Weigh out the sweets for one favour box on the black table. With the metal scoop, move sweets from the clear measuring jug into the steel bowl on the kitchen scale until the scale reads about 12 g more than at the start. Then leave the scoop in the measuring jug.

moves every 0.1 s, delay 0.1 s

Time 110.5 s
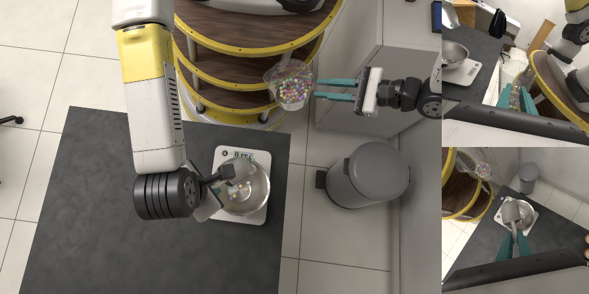C574 R497693279522596518559502419014e472607353 L563709345420550531521475595022e598598362

R513489552500503509500 L492497495506500492500
R513489552500503509500 L492496495506500493500
R513489552501503509500 L492496496506500493500
R514490551500502510500e510476532 L493496496505500493500
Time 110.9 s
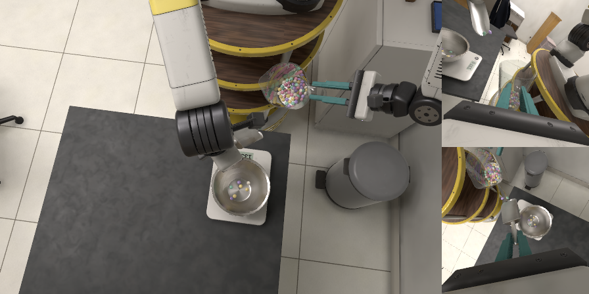C574 R503688301509598516554509417014e477588370 L560708343426557536518464592022e592595361

R516493545498502511500 L494496496504500494500
R519497538495502512500 L495497498504499496500
R522502530493501513500 L497498500502499498500
R524506524491500514500 L499499501501500499500
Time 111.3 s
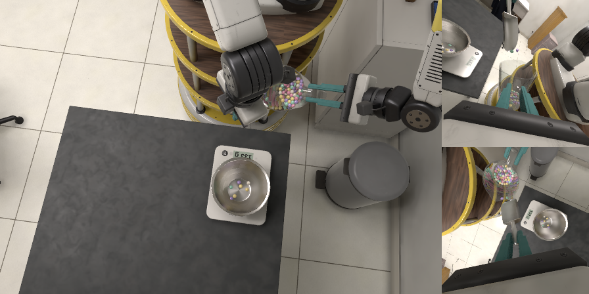C574 R510686321493599512549514414014e482578385 L557707341432561540514456589022e587593361

R524511520490500513500
R524515519491500511500
R522521518494500507500
R520527517497500504500
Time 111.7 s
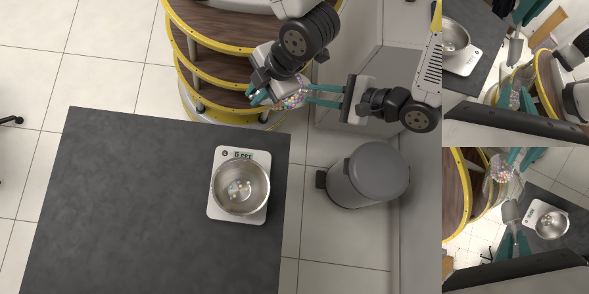C574 R520691330474597498547511412014e494576390 L557707341432561541513455589022e586593361

R518531516
R517531514
R514526512
R511521510
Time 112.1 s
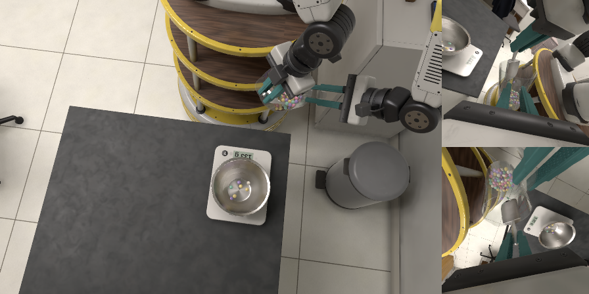C574 R529704337470595496546511412014e504580387 L557707341432561541513456589022e586593361

R508515508500500499500 L499498501501500500500
R506511507501500498500 L499498501502500499500
R504509505504500494500 L498498501504500495500
R503508504507500491500 L498497500506500492500
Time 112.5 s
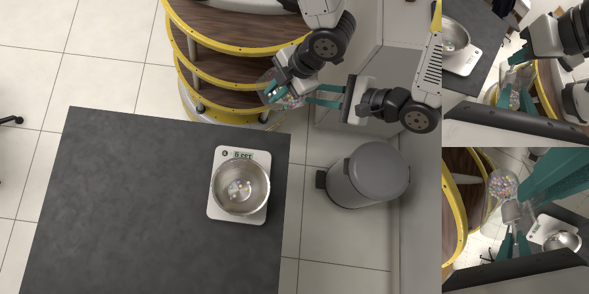C574 R533711340471596496547511412014e508583385 L557707341433561542513454588022e586593361

R502507503508500489500 L497495499508500489500
R502506503509500487500 L498495500509500488500
R502505503510500486500 L497495500510500487500
R502505503511500486500 L496495499510500487500
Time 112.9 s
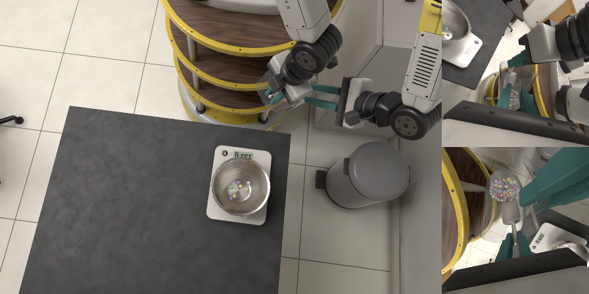C574 R535715341486599508549514414014e500584379 L557706340443566549505443582022e579591360

R502505503511500486500 L496495498510500487500
R502505503510500486500 L496496499510500487500
R502504503510500486500 L496496499510500487500
R503504504510500486500 L496496498510499487500
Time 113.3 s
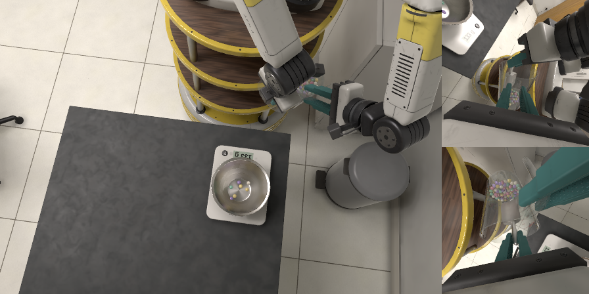C574 R536717342506597524552517416014e489588370 L555704339457568560492431572022e571592357

R503504504510500486500 L496497498511499487500
R503504504511500486500e469524477 L495497498511500487500
R503504504511501486500e469527477 L495497498510500487500
R503503503510501486500 L494497498509500487500
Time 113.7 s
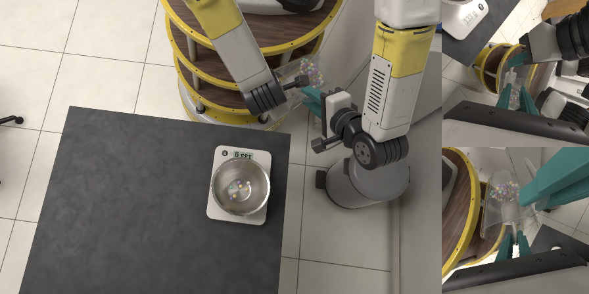C574 R537719343526588539556519419014e477596361 L554703338471564571477423560022e563596352

R503501503508500488500 L495498498508500489500
R502501503507500490500 L496498499507500491500
R501501503505500494500 L498498500505500495500
L499499501502500498500
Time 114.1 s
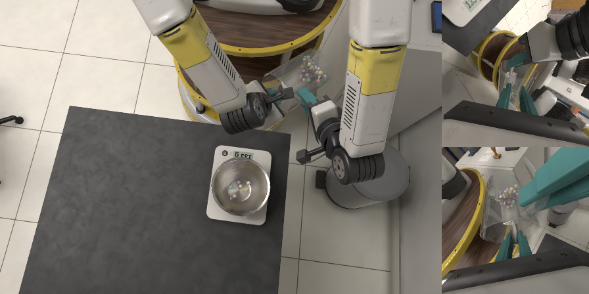C574 R538721344541577550559520422015e467606354 L552702337482559578463422550022e556601347

L500499501501499499500
hold
hold
hold
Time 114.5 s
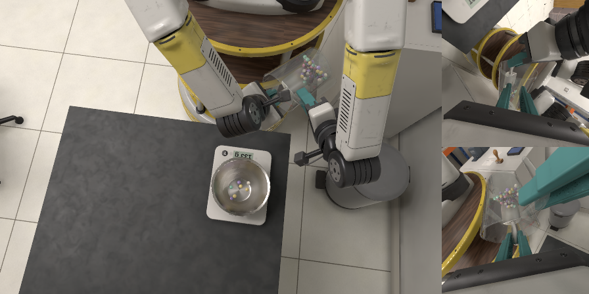C574 R538721344542575551559520422015e466607354 L552702337483558579461422549022e555602347

hold
hold
hold
hold
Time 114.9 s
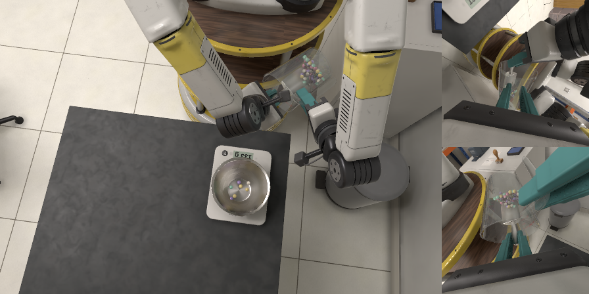C574 R538721344542575551559520422015e466607354 L552702337482558579461422549022e555602347

hold
hold
hold
hold
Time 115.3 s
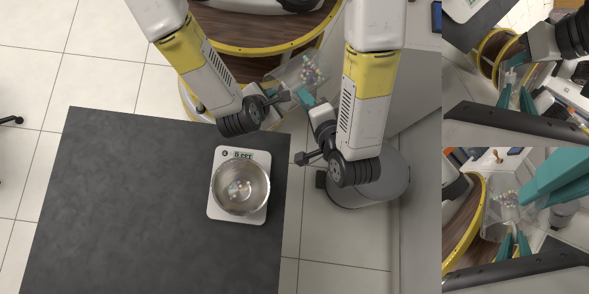C574 R538721344542575551559520422015e466607354 L552702337482558579461422549022e555602347

hold
hold
hold
hold
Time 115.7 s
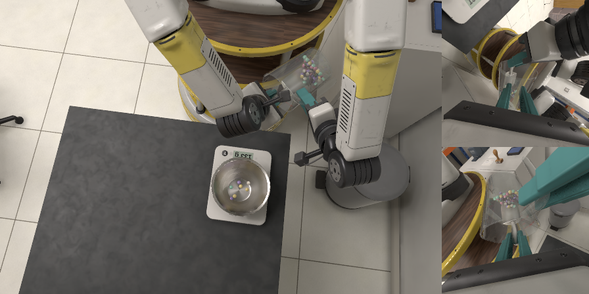C574 R538721344542575551559520422015e466607354 L552702337482558579461422549022e555602347

hold
L500499501501500500500
hold
hold
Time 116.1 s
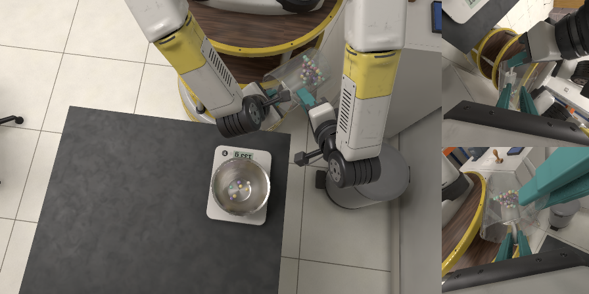C574 R538721344542575551559520422015e466607354 L552702337482558580461422549022e555602346

hold
hold
hold
hold
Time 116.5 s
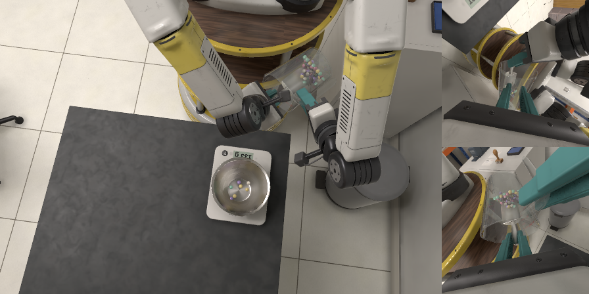C574 R538721344542575551559520422015e466607354 L552702337482558580461421548022e555602346

hold
hold
hold
hold
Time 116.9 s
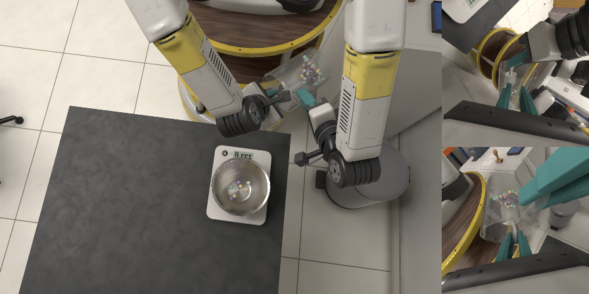C574 R538721344542575551559520422015e466607354 L552702337482558580461422548022e555602346

hold
hold
hold
hold
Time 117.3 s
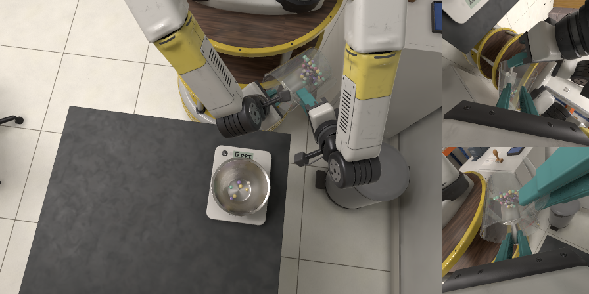C574 R538721344542575551559520422015e466607354 L552702337482558580461422548022e555602346

hold
hold
hold
hold
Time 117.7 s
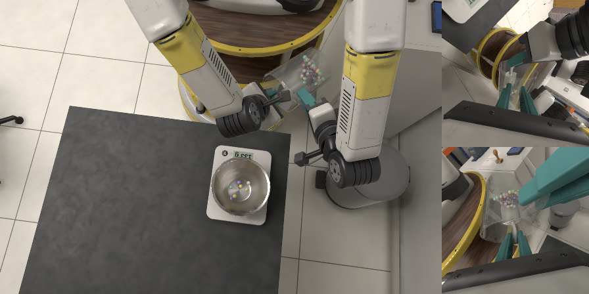C574 R538721344542575551559520422015e466607354 L552702337482558580461422548022e555602346

hold
hold
hold
hold
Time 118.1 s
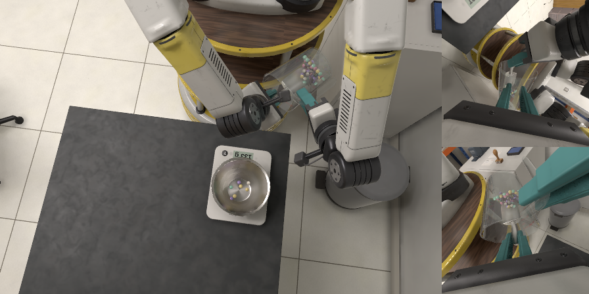C574 R538721344542575551559520422015e466607354 L552702337482558580461421548022e555602346

hold
hold
hold
R500499501500500499500
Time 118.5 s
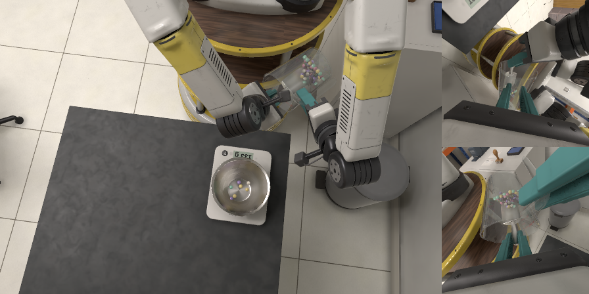C574 R538721344542575551559520422015e466607354 L552702337482558580461421548022e555602346

R499499500
R496500498502500498500
R492500495503500496500
R487501492503500495500 L500499502500500501500
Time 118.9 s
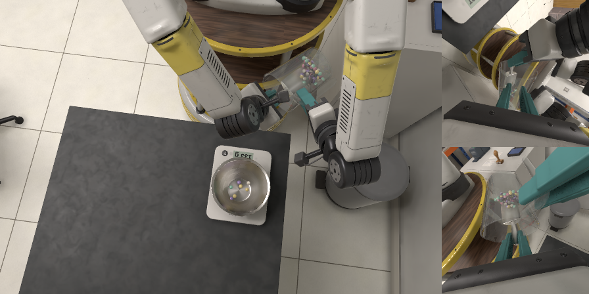C574 R538721344543574552560520422015e465608353 L552702337482558580461421548022e555602346

R483500488503500496500 L500499502499500502500
R479500486503500497500 L500499502499500502500
R477500484502500497500 L500500502499500502500
R476499483502500497500 L501500502499500502500
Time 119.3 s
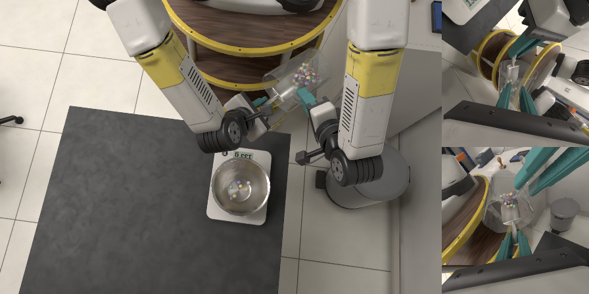C574 R531721338547568556561520423015e459614351 L552702337481559579463421550022e556601347

R476499483502500497500 L501499502498500502500
R480498486502500498500 L501499502498500502500
R484498489501500498500 L501499501499500502500
R490498493
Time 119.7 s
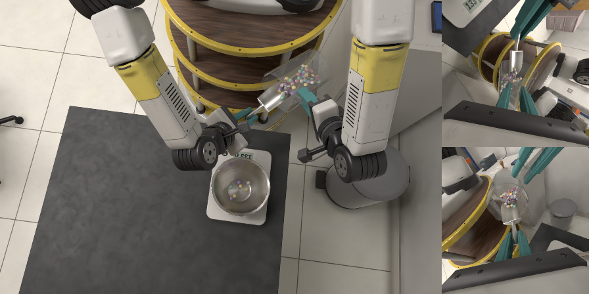C574 R521721331550564558562520424015e454619349 L552703337479561577466422552022e558600348

R495499498
R499499501501500500500
hold
hold
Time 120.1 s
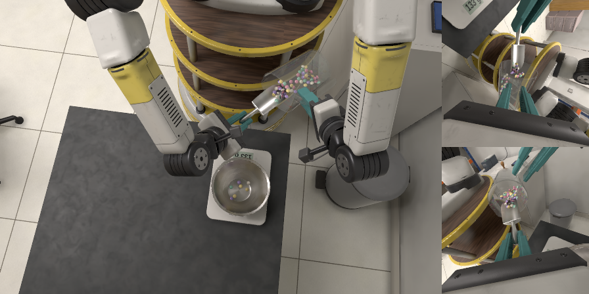C574 R518721329551564558562520424015e452620349 L552703337479561577467422553022e558600348

hold
hold
hold
L501499502
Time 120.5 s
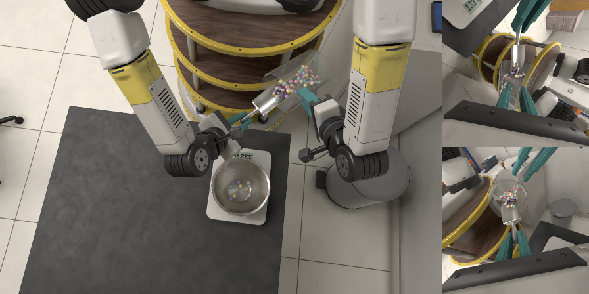C574 R518721329551563558562520424014e453620349 L552703337479561577466422553022e558600348

R501499501
hold
hold
hold
R500499501499500500500
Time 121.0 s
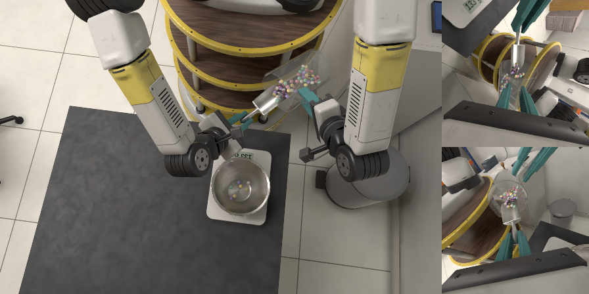C574 R518721329551563558562520424015e453620349 L553703337479561577466422553022e558600348

R500499501498501499500 L500499501500500501500
R501497501494501498500
R501495501490501498500e489487512 L500499502499500501500
R502493501486501497500 L500499502499500502500
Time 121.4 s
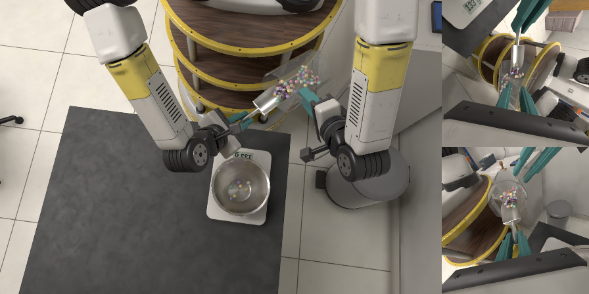C574 R519720329553566553562514422015e451618351 L553703337478561576467422553022e558600348

R502493501483502496500 L501499502499500503500
R503492501482502496500 L501499501498500503500
R503492501483501496500 L501499501498500502500
R503492501483500496500 L501499502498500502500
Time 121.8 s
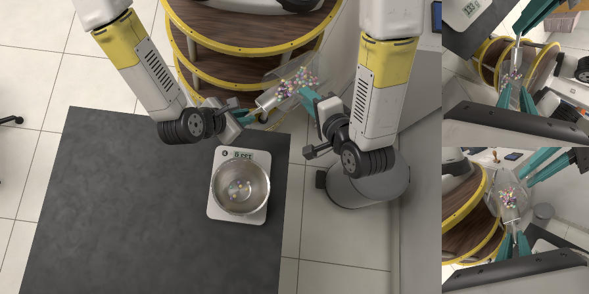C574 R520717329557574534560490420015e446608360 L553703338475563574470422556022e560598350

R503492501482500496500 L501499502499500503500
R503492502482499496500 L501499502499500503500
R503492502483499495500 L501500501498500503500
R503493501484499495500 L501499501
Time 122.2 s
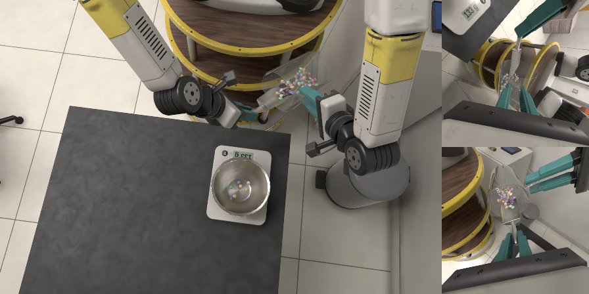C574 R521714329562577514559466427015e440601369 L553703338473563572474423558022e561597351

R503494501485498495500 L501499502499500501500
R503496501487498493500
R502497501489498492500 L500499501500500501500
R501498501490498492500
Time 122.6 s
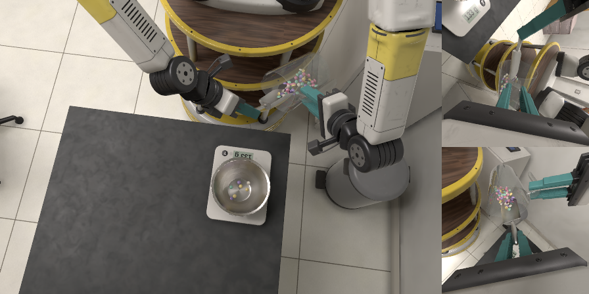C574 R522712329569573499557446438015e431602375 L554703338472564571475424559022e562596351

R501498500491498493500
R500498500491499493500
R501499501490499492500
R501499501490498492500
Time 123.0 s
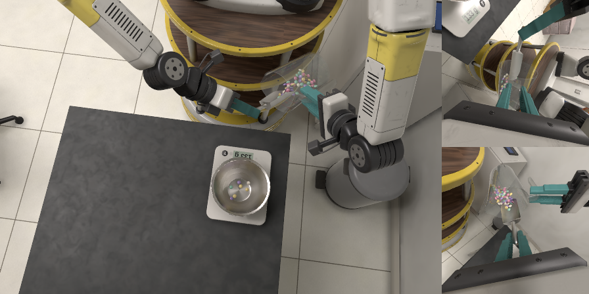C574 R523712329576564491551432448015e419611378 L554703338471564571475423559022e563596351

R501498501491498492500
R501498501492498493500
R501498500493499495500
R500499500496500497500
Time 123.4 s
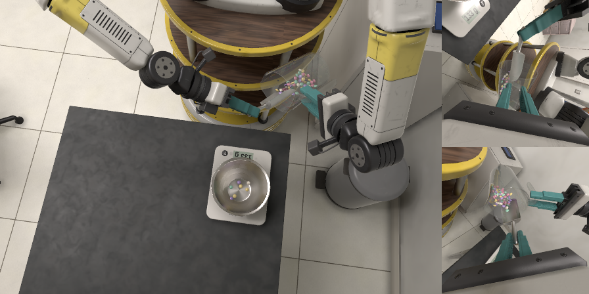C574 R523711328583554485544420459015e407625381 L553703338471564571475424559022e563596351

hold
hold
hold
hold
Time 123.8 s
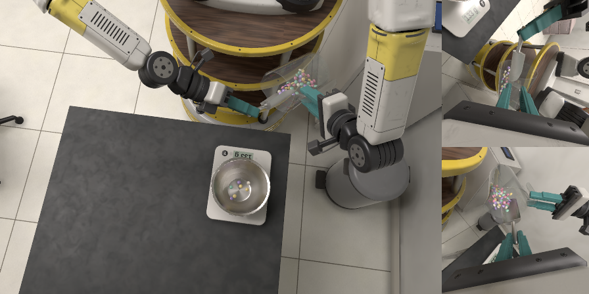C574 R523711328584552484543418461015e404629382 L554703338471564571475424559022e563596351

hold
hold
hold
hold
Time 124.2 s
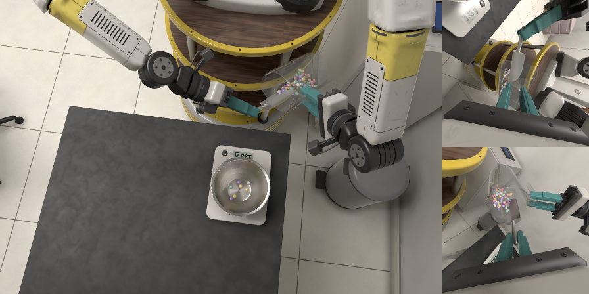C574 R523711328584552484543419461014e405629382 L553703338471564571475424559022e563596351

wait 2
R500500501501500500500
R500501501505500502500 L500499501501500500500
R499502501509501504500 L500499501501500499500
R498504500513501505500 L500499501502500499500
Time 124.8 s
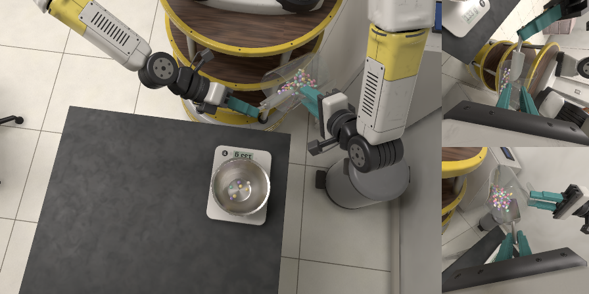C574 R523711328583553486544420458014e406627381 L553703338472564571475423559022e563597351

R498505500515501506500 L500499501502500499500
R498505500516502506500 L500499500501500498500
R497505500516502506500 L500499501501500498500
R497504501516500506500e527486483 L500498501502500499500
